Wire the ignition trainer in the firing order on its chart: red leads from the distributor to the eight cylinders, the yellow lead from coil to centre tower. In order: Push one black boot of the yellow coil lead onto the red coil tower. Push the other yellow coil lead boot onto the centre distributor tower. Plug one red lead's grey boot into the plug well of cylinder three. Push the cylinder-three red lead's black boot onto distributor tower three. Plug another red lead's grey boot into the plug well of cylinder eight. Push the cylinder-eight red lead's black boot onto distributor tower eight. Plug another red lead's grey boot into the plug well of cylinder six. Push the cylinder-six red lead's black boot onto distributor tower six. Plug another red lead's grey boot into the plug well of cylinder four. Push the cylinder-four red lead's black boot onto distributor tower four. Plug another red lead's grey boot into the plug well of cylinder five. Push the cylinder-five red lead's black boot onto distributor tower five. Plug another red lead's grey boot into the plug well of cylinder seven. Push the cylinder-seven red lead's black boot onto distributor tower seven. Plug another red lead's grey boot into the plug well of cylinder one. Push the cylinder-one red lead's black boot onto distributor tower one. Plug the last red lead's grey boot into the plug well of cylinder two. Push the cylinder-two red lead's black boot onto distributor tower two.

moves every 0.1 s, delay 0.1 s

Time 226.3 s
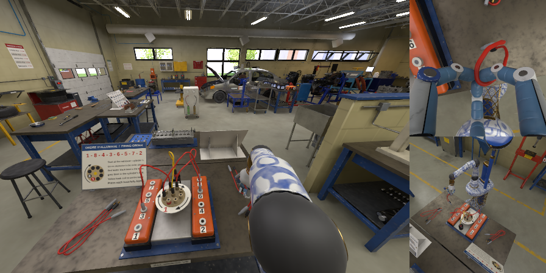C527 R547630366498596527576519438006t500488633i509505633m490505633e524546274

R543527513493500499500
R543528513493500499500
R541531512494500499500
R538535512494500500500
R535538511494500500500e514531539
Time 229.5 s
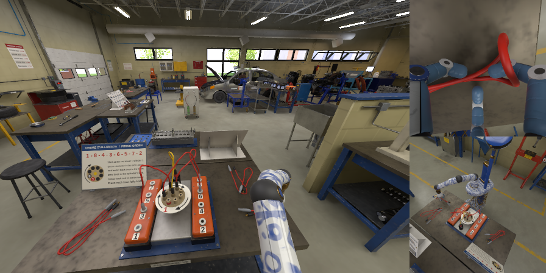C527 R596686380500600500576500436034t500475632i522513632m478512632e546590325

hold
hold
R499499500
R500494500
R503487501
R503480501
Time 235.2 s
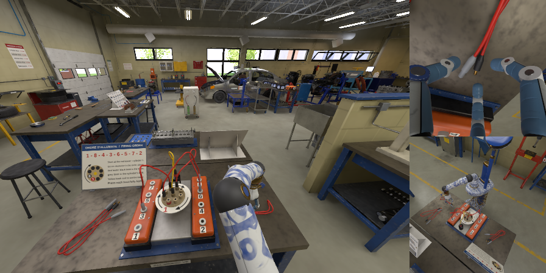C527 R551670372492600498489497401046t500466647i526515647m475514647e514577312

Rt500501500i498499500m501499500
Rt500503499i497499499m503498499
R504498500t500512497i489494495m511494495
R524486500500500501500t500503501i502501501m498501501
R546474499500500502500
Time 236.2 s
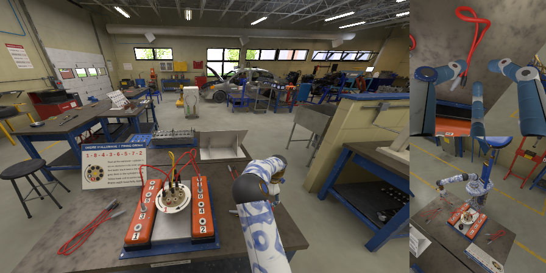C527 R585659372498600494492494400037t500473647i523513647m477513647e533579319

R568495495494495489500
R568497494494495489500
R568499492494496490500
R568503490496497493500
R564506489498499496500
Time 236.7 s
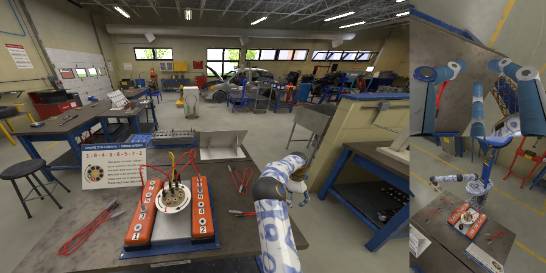C527 R617657368515598484498484401038t500473647i523513647m476514647e549588324

R540505492
R514502497
hold
R499500501
hold
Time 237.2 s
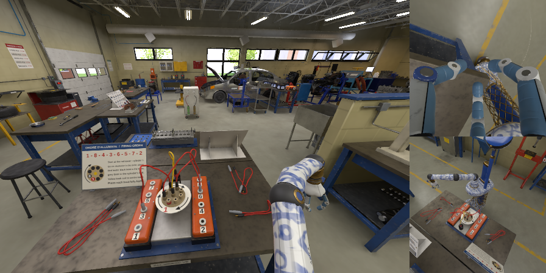C527 R635658365519597482499482402038t500473647i523513647m476514647e562593324

B500503500
B499509500
B498517500
B497524500
B496530500
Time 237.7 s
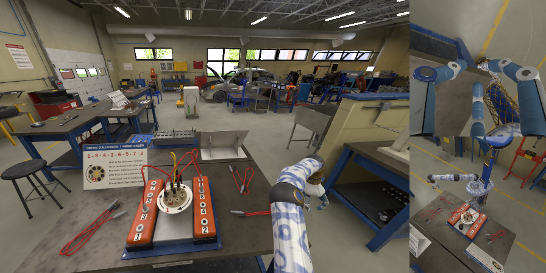C527 R635658365519597482499482402038t500473647i523513647m476514647e560593324

B495535500
B495541500
B494546500
B494550499
B493553499
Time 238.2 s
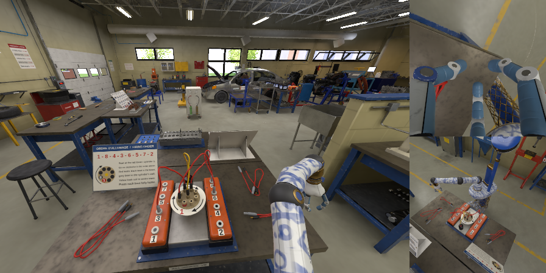C527 R635659365519597482499482402038t500473647i523513647m476514647e558593324

B493554500
B493555500
B493555500
B493556500
B494553500
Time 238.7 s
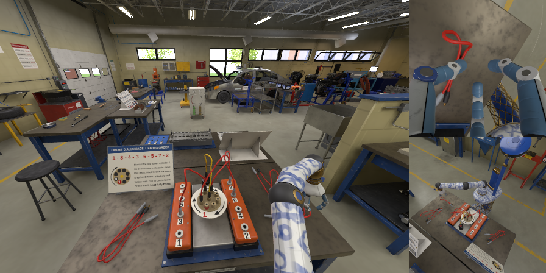C527 R635658365519597482498482402038t500473647i523513647m476514647e559593324

B494551499
B494547499
B494543500
B495538500
B496533500
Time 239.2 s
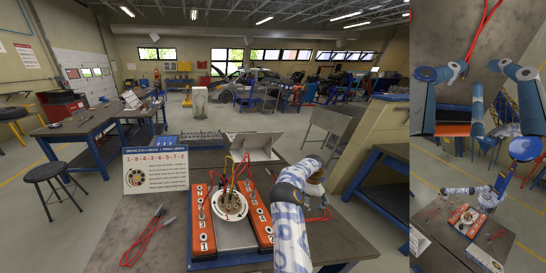C527 R635658365519597482499482402038t500473647i523513647m476514647e560593324

B497526500
B498519500
B499512500
hold
hold
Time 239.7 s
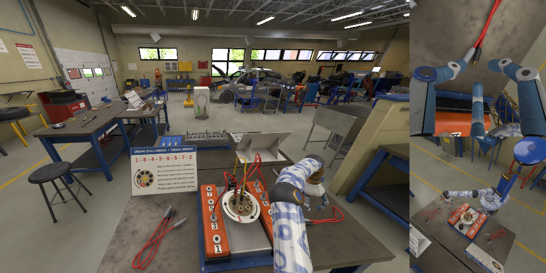C527 R635658365519597482499482402038t500473647i523513647m476514647e562593324

hold
hold
hold
R510509494505504507500
R518520489510508514500
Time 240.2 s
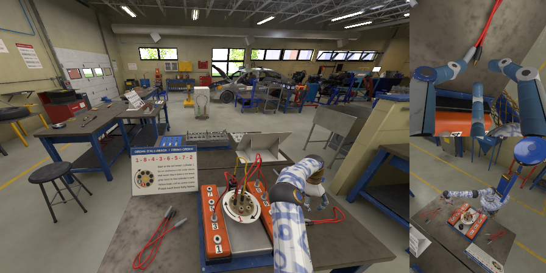C527 R635659365518597483498483401038t500473647i523513647m476514647e564593323

R517528487512509518500
R507528491511508518500
R501519495507505512500
hold
R500500500501500501500
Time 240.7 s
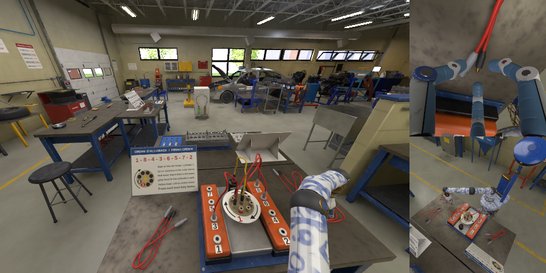C527 R639671361491600498488497401038t500473647i523513647m476514647e577596319

R500499500
R499502501
R493512506
R488522511500501499500
R490523509
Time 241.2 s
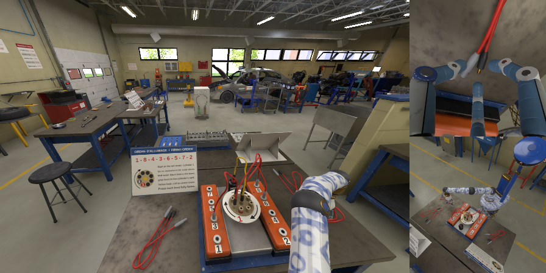C527 R638674363491600498488497401038t500473647i523513647m476514647e576597320

R494519504
R495512501
R494508501
R493506501
R492506501
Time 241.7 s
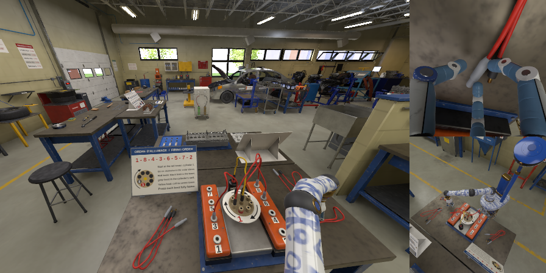C527 R634681365492600498488497401038t500473647i523512646m476514647e574599322

R492506501i501502501
R493505500
R495505499
R496505497
R497504497
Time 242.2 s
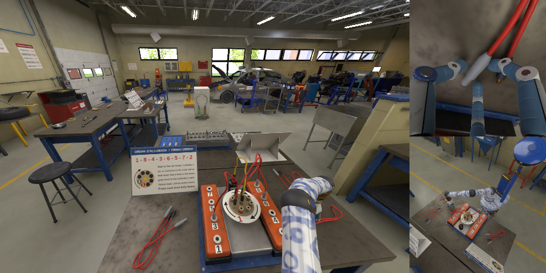C527 R631684365492600498488497401038t500473647i523512646m476514647e571598323

hold
Ri500504501
Ri500505501
hold
Ri501506501
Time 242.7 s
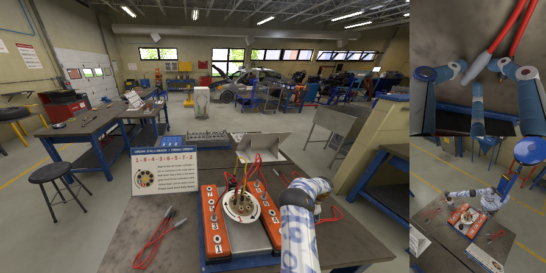C527 R630684365493600499488498401038t500473647i523511646m476514647e570598323

R502501499500501499500i501506501
R504498499499503497500
R507496499499504497500
R508495500499503497500i502501501
R508498500500502498500i501498500
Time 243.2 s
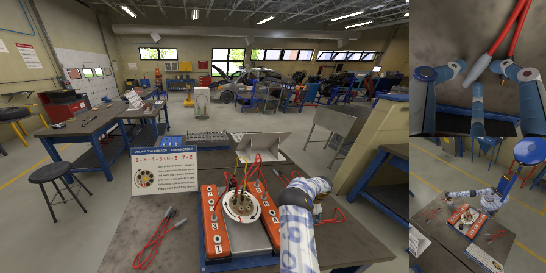C527 R632683364496600498484497401040t500473647i523517647m476514647e570598323

R508502499i500497500
R507503499
hold
hold
hold
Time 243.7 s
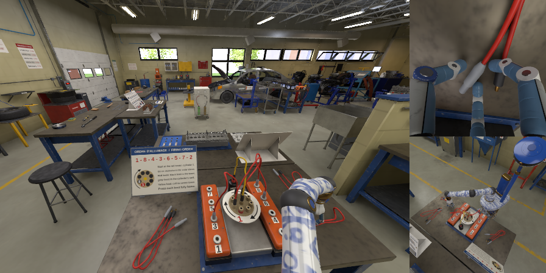C527 R635684364497600498482498402039t500473647i523514647m476514647e572599323

hold
hold
hold
R499499500
hold
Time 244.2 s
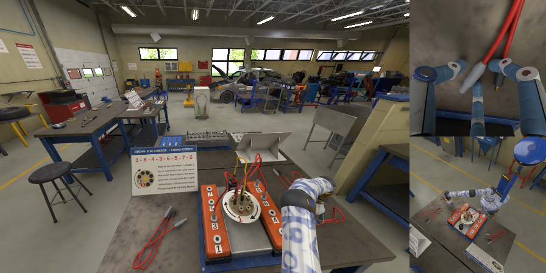C527 R635684364497600498483498402039t500473647i523514647m476514647e572599323

hold
hold
R500501499
R499502497500502503500
R499504496501504506500
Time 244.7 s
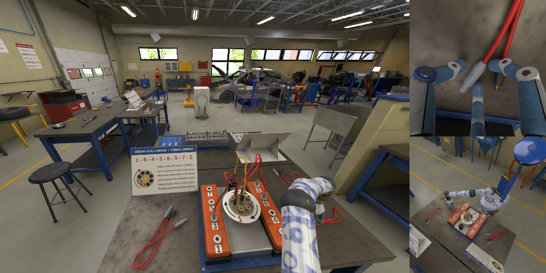C527 R635684364497600498482498402038t500473647i523513647m476514647e572599322

R499503497
Ri500501500
R499502499500501501500
hold
Rt500503500i498501501m503498500
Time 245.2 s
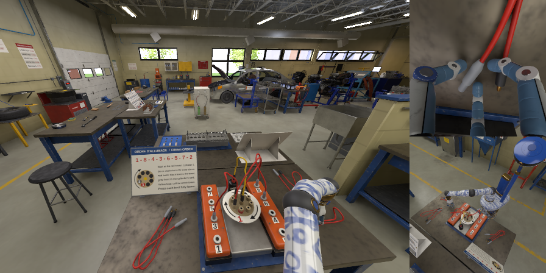C527 R635684363492600499479498402038t500473647i523512646m476514647e574599322

Rt500509500i493498501m508495500
Rt500512500i490496501m511494500
R499503500t500512500i489495500m511494500
Rt500505498i494498498m507496497
Rt500513492i484491489m517489488
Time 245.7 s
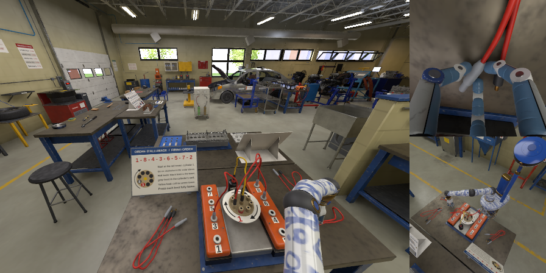C527 R635684363492600499479498402021t500482648i516509648m485510648e574599322

Rt500522486i475485480m525483479
R499502500t500523485i476484480m523483480
Rt500525486i482484486m515485488
Rt500524486i485485489m517486486
hold
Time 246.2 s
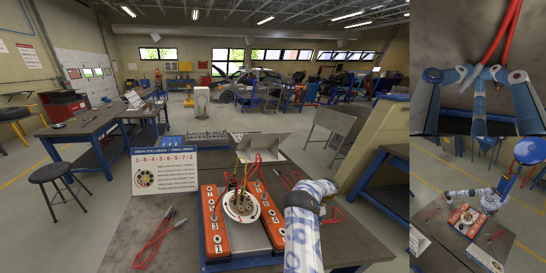C527 R635684363492600499479498402006t500485645i507507641m496507641e574599322

Ri485484488
Rt500521487i480486484
hold
R500501500
hold
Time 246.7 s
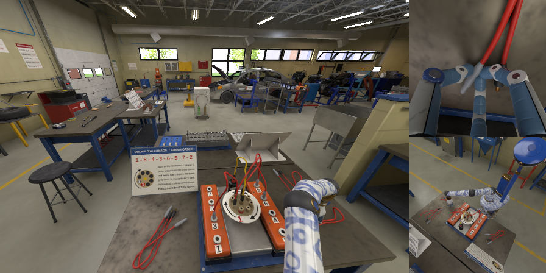C527 R635685363492600499479498402006t500485645i507507642m497507641e574599322

hold
R500486499502501500500
R499469498504502501500e494481496
R499454496508502502500
R500446494511502503500
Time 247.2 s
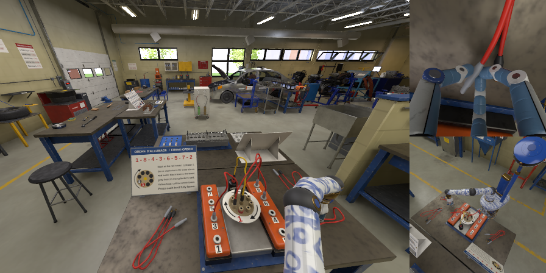C527 R634676363491600504477501403006t500485645i507507642m497507641e573595321

R500441491513499504500
R500441488515495503500
R500442486516491502500
R499442484518488501500
R499443481519485499500e498464466
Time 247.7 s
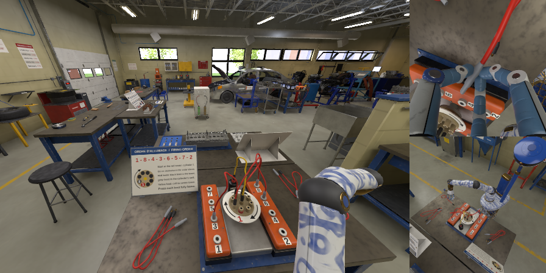C527 R634643357484593532487530406006t500485645i507507642m496507641e571569305

R498444480521483497500e497467465
R497445480522481494500
R497446479523478490500
R497451480522477487500
R496455482522477485500
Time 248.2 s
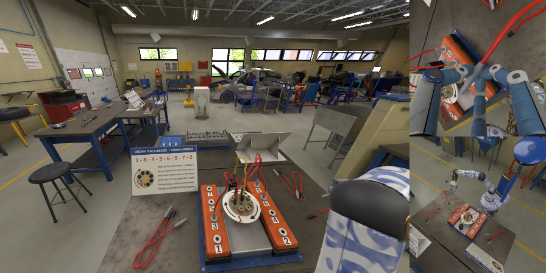C527 R632617348480579557521561423006t500485645i507507642m496507641e569555289

R495461485520478483500
R495464487520477481500
R494469490519477480500
R494473492519478479500
R494477495519479478500
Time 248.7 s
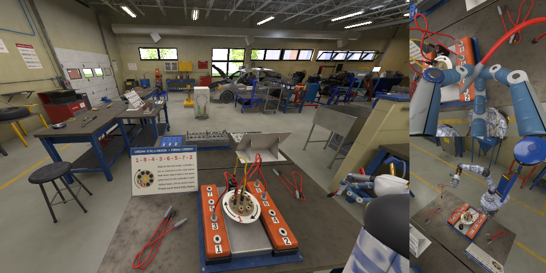C527 R629597341477563574566566465006t500485645i507507642m496507641e567548275

R494480497519479477500
R493485500518480477500
R492488502518480477500
R491492506519480477500
R491498509519480477500
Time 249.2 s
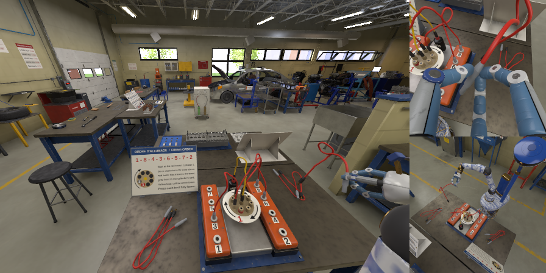C527 R625588342469545584593531518006t500485645i507507642m496507641e567546270

R490506513520480479500
R488515515521480481500e516511518
R487529518520482488500
R486542520517484496500
R488551515510489506500
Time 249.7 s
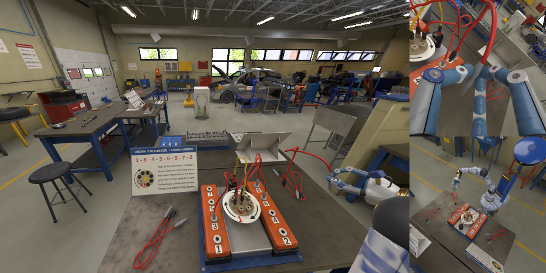C527 R619596349453528584586495550006t500485645i507507642m497507641e573550276

R490552510503494513500
R493534505500498510500
R498513501
hold
hold
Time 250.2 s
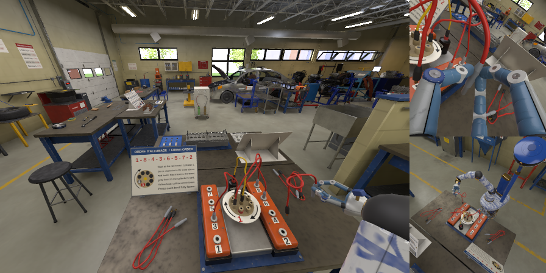C527 R615613353444517581583502556006t500485644i507506642m497507641e583560285

hold
hold
hold
hold
hold
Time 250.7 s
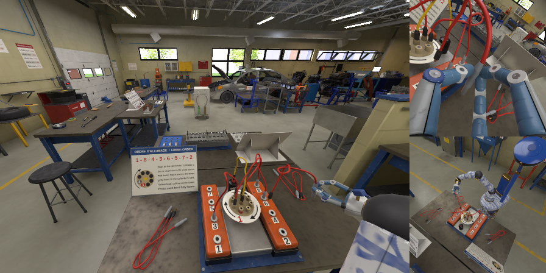C527 R615613353444517581583502556006t500485645i507506642m497507641e583560285

hold
hold
hold
hold
hold
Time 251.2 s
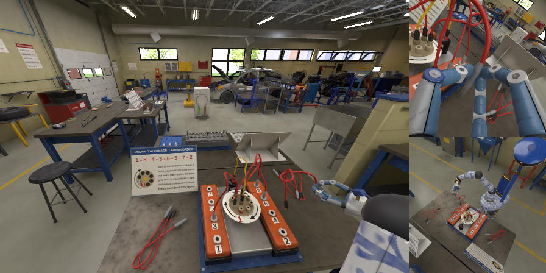C527 R615613353444517581583502556006t500485644i507506642m497507641e583560285

R499500500500500501500
hold
hold
hold
hold
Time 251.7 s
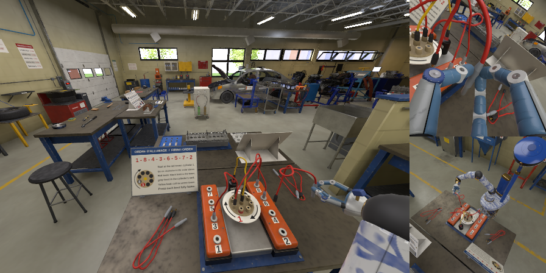C527 R615613353444517581583502556006t500485644i507506642m497507641e583560285

hold
hold
hold
hold
hold
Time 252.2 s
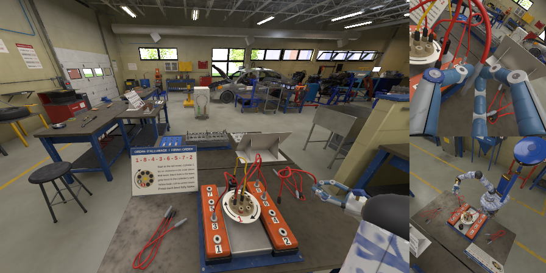C527 R615613353444517581583502556006t500485644i507506642m497507641e583560285

hold
hold
hold
hold
hold
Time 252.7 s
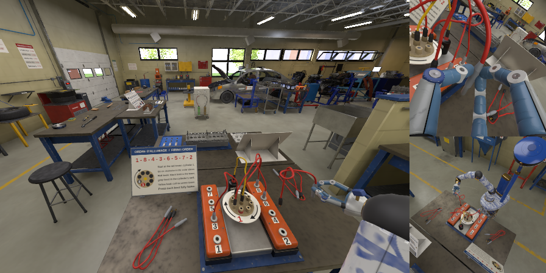C527 R615613353444517581583502556006t500485644i507506642m497507641e583560285

hold
hold
hold
hold
hold
